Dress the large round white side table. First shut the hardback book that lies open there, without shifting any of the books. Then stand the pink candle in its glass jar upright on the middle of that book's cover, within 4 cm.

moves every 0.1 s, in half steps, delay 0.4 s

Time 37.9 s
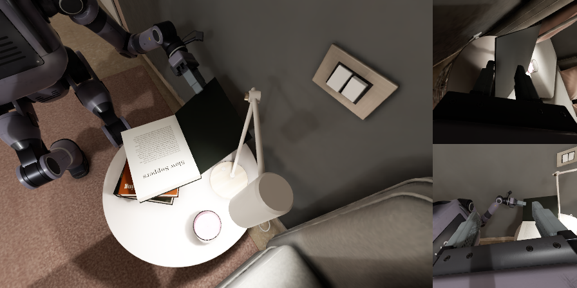C560 R390549292566509574573515433094e315601272 L489625371554547430458443430038e411637448

L448476483516542467500
L450482484515542465500
L452488484515542465500
L452492482513540463500
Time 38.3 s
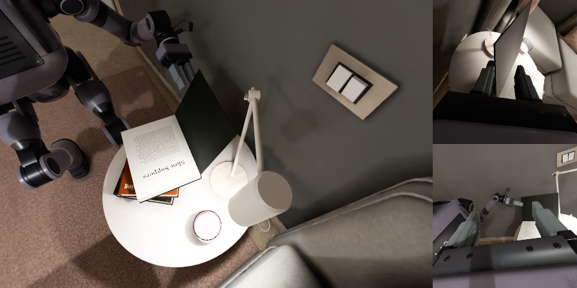C560 R390549292566509574573515433094e315601272 L479618367541545421427465442038e414631456

L453496480513540463500
L454498477510542462500
L456502475510542462500
L453508471510540462500
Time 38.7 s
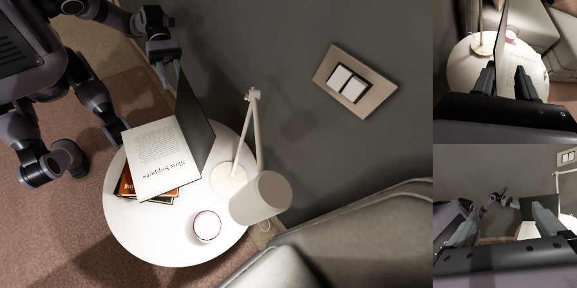C560 R390549292566509574573515433094e315601272 L470615364530546416409489461038e415627460

L450514470509540462500e521482509
L448520468508540461500e519482507
L448528468506540461500e518486504
L460526475504532468500
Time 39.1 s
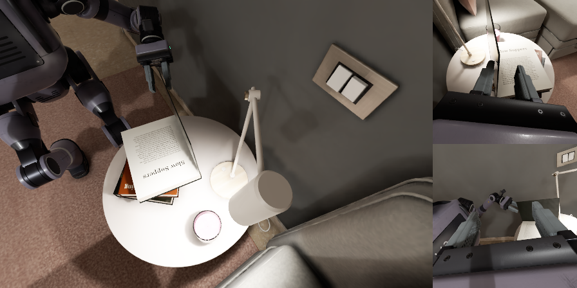C560 R390549292566509574573515433094e315601272 L459615358516547413402521493038e418623462

L480516489502518483500
L495504497
hold
hold
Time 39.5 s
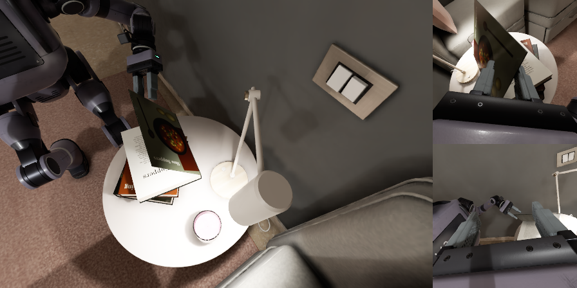C560 R390549292566509574573515433094e315602272 L449621352505548412413545520038e422620463

L485510492501514489500
L469522484503528479500
L458534482502538470500
L456542483501540467500
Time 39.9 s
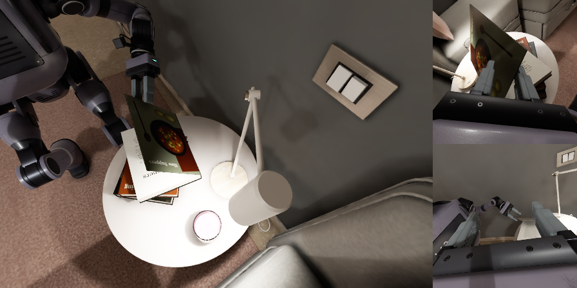C560 R390549292566509574573515433094e315601272 L448621351504548412415547523038e422619463

L458550484501538465500
L463552485501536465500
L473550491499530467500
L480546495500524469500
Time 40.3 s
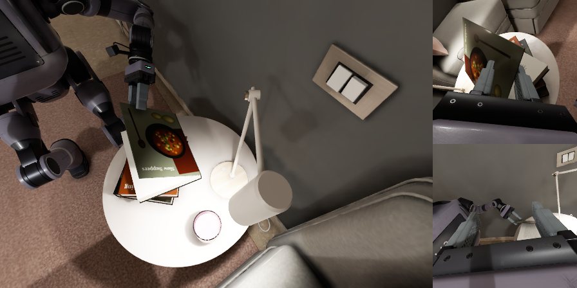C560 R390549292566509574573515433094e315601272 L440628348492550414433562542038e426617463

L490538501501518473500
L495528505500514477500
L498520509500508484500
L496516509501504489500
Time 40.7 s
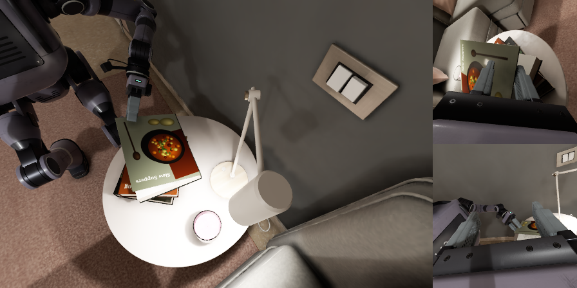C560 R390549292566509574573515433094e315601272 L434638346486553417461574554038e429616463

L496512509501502496500
L496512509
L496514509
L496512509
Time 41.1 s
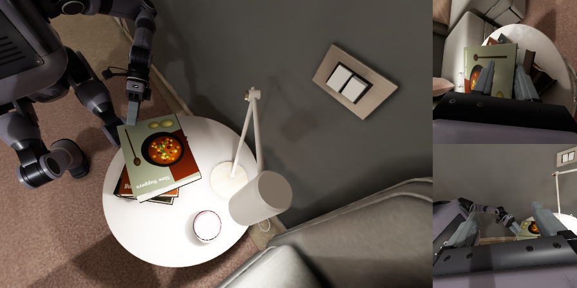C560 R390549292566509574573515433094e315601272 L433643347487555418475578557038e428615464

L494508510
L495504512
hold
hold
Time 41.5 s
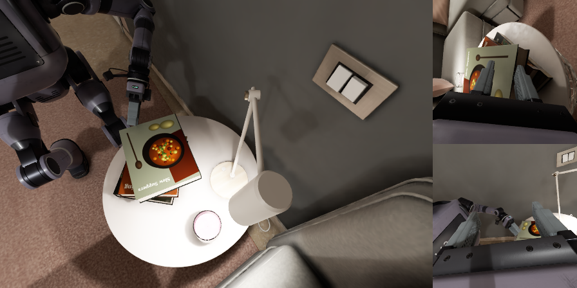C560 R390549292566509574573515433094e315601272 L433646349487555418475578557038e427614465

hold
L499480502501502502500
L502456501500502506500
L516438483500492516500e534490487
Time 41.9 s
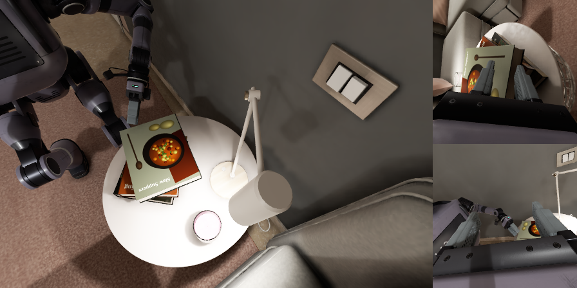C560 R390549292566509574573515433094e315601272 L432646350487555418475578557038e425613467

L537434459499480527505e550506464
L553444436501474533500e564518439
L562464423501470535523
L568482415503468532500
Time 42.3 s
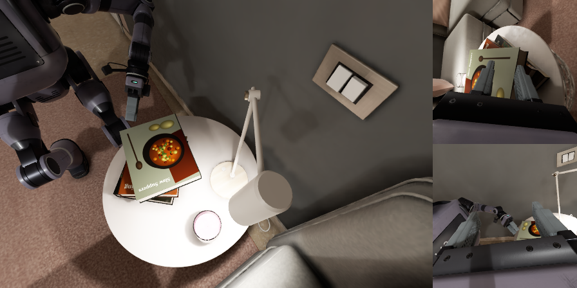C560 R390549292566509574573515433094e315601272 L433639350485555418470577557038e429611466

L570492415503466532540
L570498415503462534500
L570504415503460534516
L569510417503458532500
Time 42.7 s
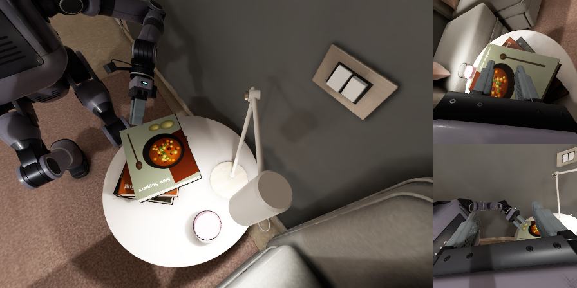C560 R390549292566509574573515433094e315601272 L446630335490552415442566548056e442616452

L567516420504458532500
L565520425504456530500
L563522427504456530500e483532399
L560526430501454529500
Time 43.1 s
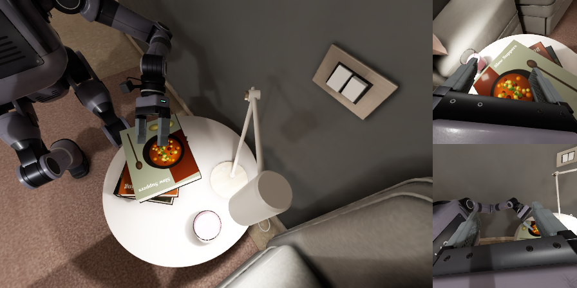C560 R390549292566509574573515433094e315601272 L461630317501553415417548529094e446625431

L558530432501454529500
L555536435503454526500
L552538438503454526500
L549542443500454525500
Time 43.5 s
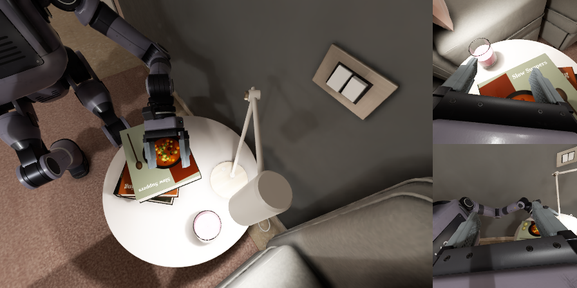C560 R390549292566509574573515433094e315601272 L474634302515556419404528501094e444631410

L542542449500456523500
L529536463501466518500
L517526477501478512500
L508516492501488504500e499496488
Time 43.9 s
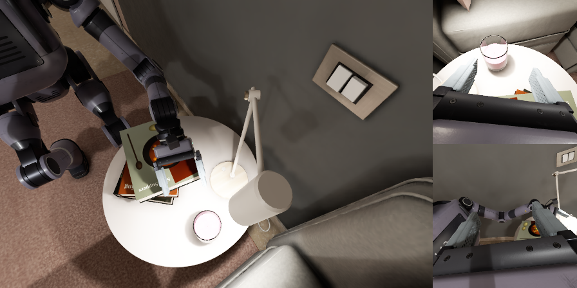C560 R390549292566509574573515433094e315601272 L486641290529561427405509470094e440631392

hold
hold
hold
L499502498
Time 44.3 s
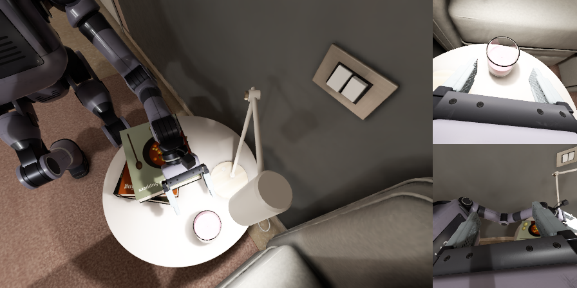C560 R390549292566509574573515433094e315601272 L490646284536565433412500453094e438629383

L499500498
L504508493
L513522480e514484490
L522534467499500502500e517474479
L527536462e512470468
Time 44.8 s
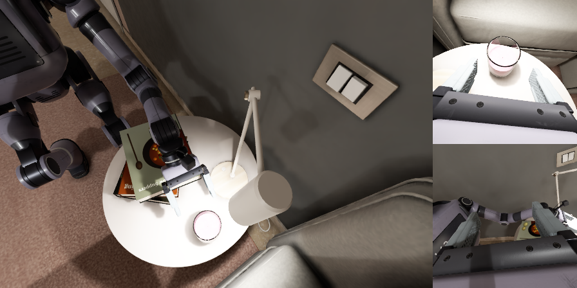C560 R390549292566509574573515433094e315601272 L490646284536565433412501453094e438629383

L522538459e510466460
L520538459e507462457
L519536464e504460453
L515532465e499456451
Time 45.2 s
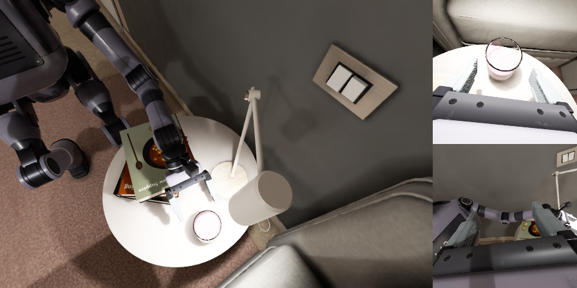C560 R390549292566509574573515433094e315601272 L494651279536565433412499453094e441625379

L515526471e497454449
L513520478e493454450
L509514487500500500460e492464461
L504508493500500500460e494478477
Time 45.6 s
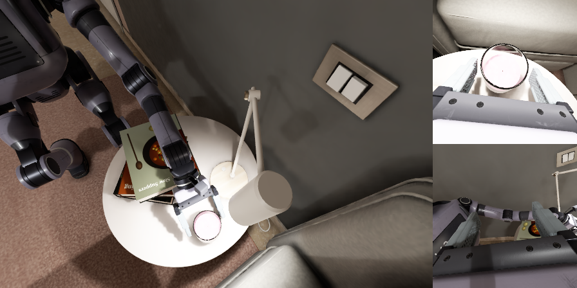C560 R390549292566509574573515433094e315601272 L498659271536565432412499453094e442616369

L501502496500500500460
L502500499502500499460
L500500500502500499490
L500500500499500498490
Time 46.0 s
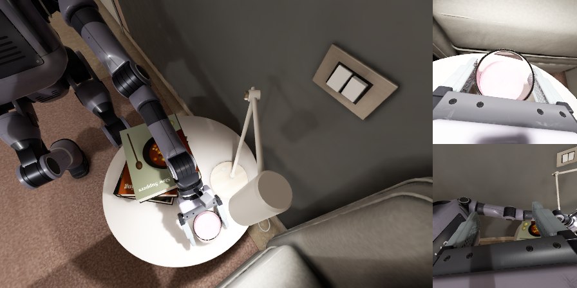C560 R390549292566509574573515433094e315601272 L500663268536564432412499453094e440610362

L500500500499500498490
hold
hold
hold
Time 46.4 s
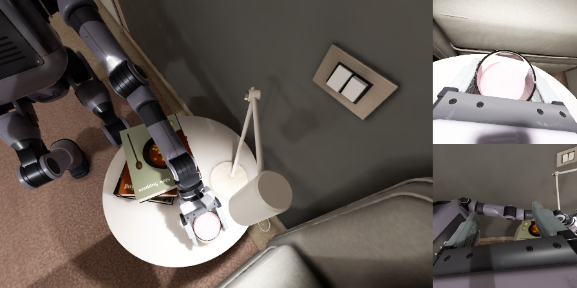C560 R390549292566509574573515433094e315601272 L501663267536565433412499453084e440609361

L500484500500500500500
L500464500
L500430500
L497408503
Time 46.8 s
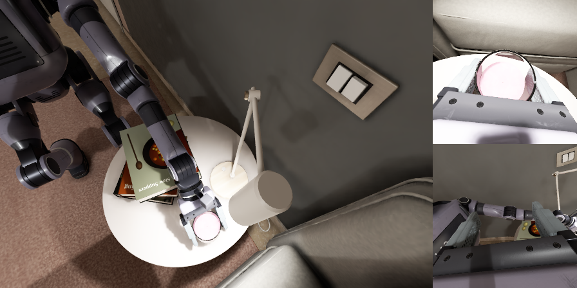C560 R390549292566509574573515433094e315601272 L501663267536564432412500453084e440609361

L492394510500502500500
L485394521500504500500
L471400537498506501500
L458412553498506501500
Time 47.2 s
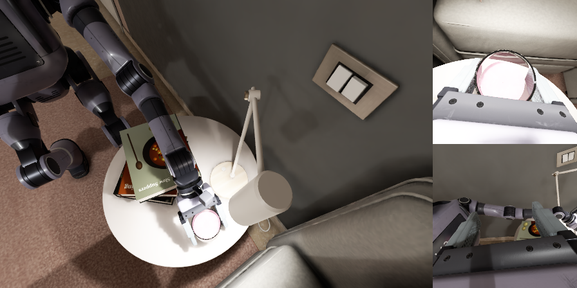C560 R390549292566509574573515433094e315601272 L500651268536565433412500453084e444612367

L447432566500506500500e516530566
L442448576500506500500
L436466584500506500500
L434478586501506502500
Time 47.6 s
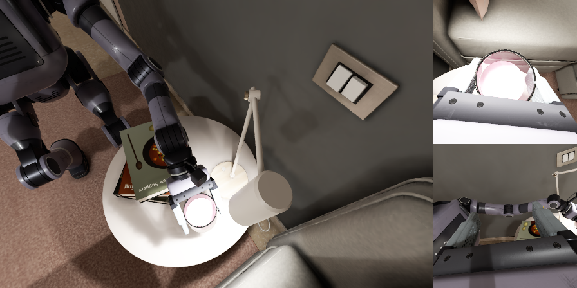C560 R390549292566509574573515433094e315601272 L494632275534564431410500455084e450614378

L432490587501506502500
L434498586500506500500
L436504584500506500500
L438508579501506502500e490518577
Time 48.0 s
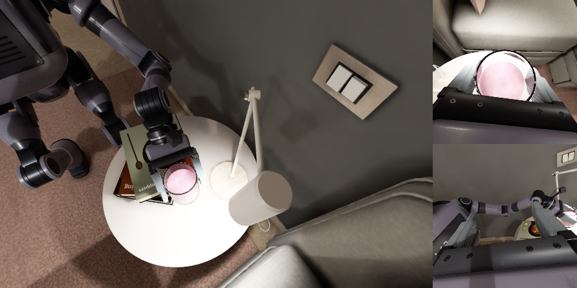C560 R390549292566509574573515433094e315601272 L481624291531564430409500459084e451621393

L445514571
L453520562500504500500
L462526552
L471530539
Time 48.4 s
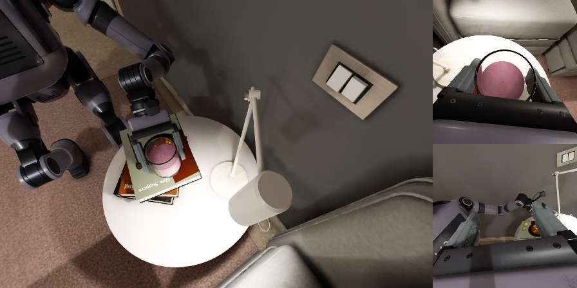C560 R390549292566509574573515433094e315601272 L468625308528565429407500463084e451625410

L483530523
L493526512
L497514505
hold
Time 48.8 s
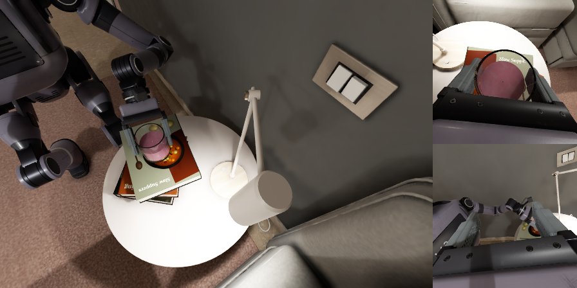C560 R390549292566509574573515433094e315601272 L460630318527565429406500465084e448627421

L500498500
hold
hold
L500502500
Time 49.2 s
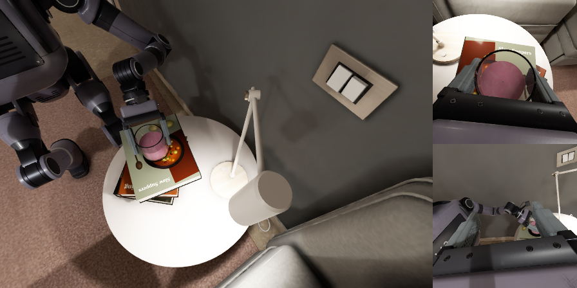C560 R390549292566509574573515433094e315601272 L458634321527565429407500465084e445628426

L500506500
L500510500
L500508500
L500508500
L499506502
L499508502
L500498500
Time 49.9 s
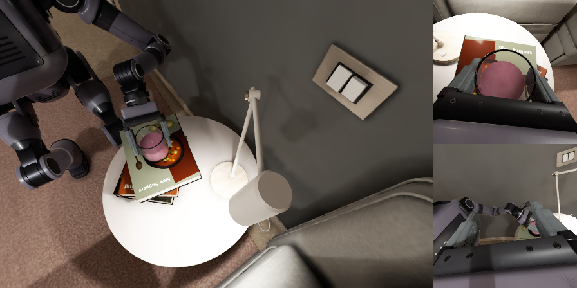C560 R390549292566509574573515433094e315601272 L458636320527565429406500465084e445628426

hold
hold
hold
hold
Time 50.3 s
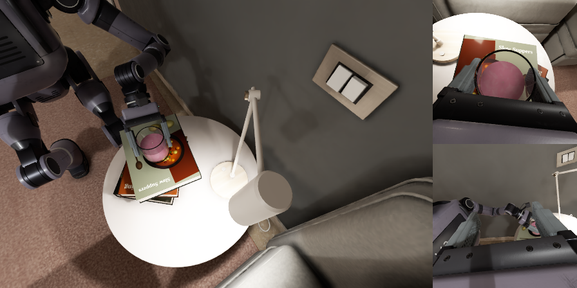C560 R390549292566509574573515433094e315601272 L458637320527564428406500465084e444628427

hold
L499500502498500501510
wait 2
L500500500
hold
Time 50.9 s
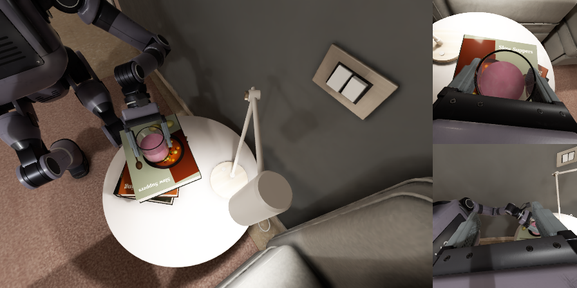C560 R390549292566509574573515433094e315601272 L458637320527564428406500465084e444628427

hold
hold
hold
L499476502
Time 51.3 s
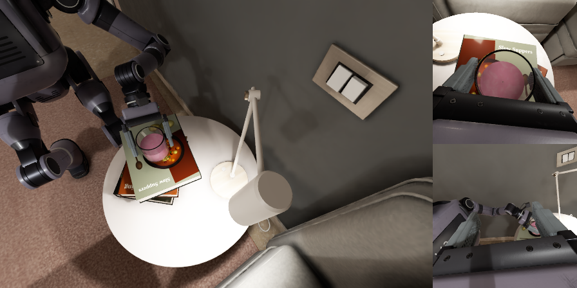C560 R390549292566509574573515433094e315601272 L458636320527564428406499465094e444628427

L497452505
L498428507
L498420509
L498408509
L496406509502500499500
L496414509
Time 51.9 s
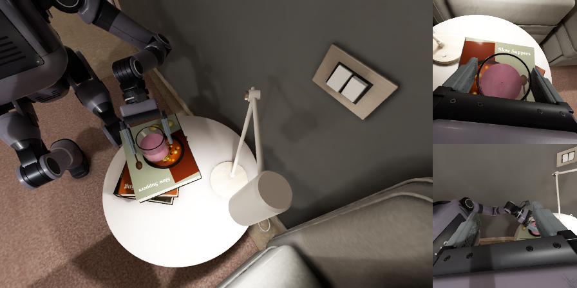C560 R390549292566509574573515433094e315601272 L458630321527564428407499465094e447626425

L496430507
L499460504
hold
hold
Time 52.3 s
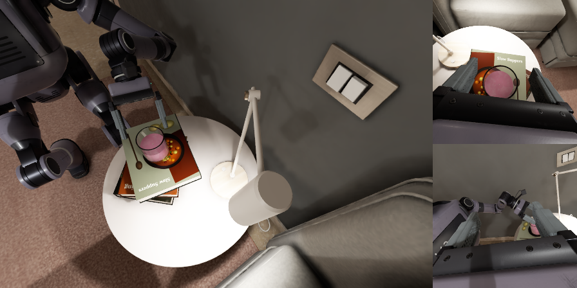C560 R390549292566509574573515433094e315601272 L457611323527564429407500464094e455620417

hold
hold
hold
hold
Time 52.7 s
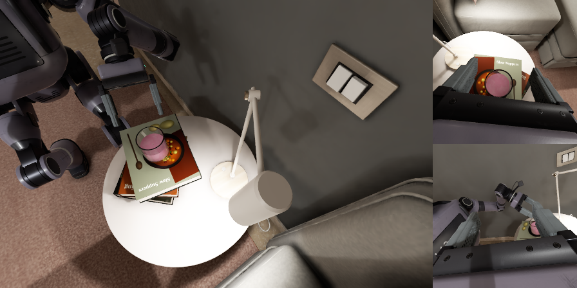C560 R390549292566509574573515433094e315601272 L457604324527565429407500464094e456617414

hold
hold
hold
hold
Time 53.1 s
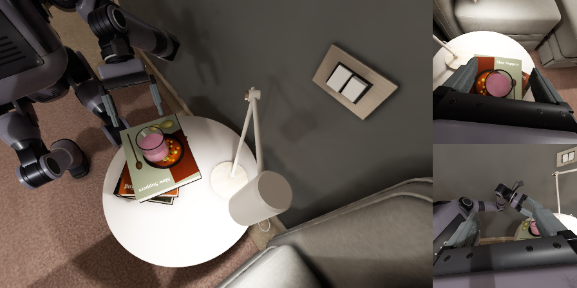C560 R390549292566509574573515433094e315601272 L457604324527565429407500464094e456618414

hold
hold
hold
hold
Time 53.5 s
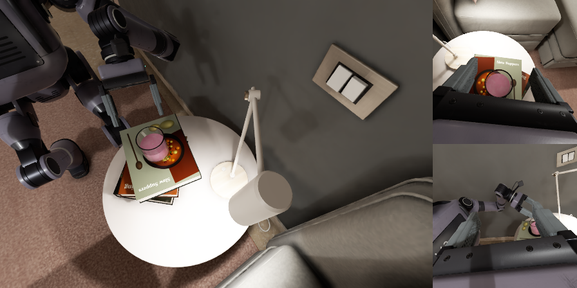C560 R390549292566509574573515433094e315601272 L457604324527565429407500464094e456618414

done
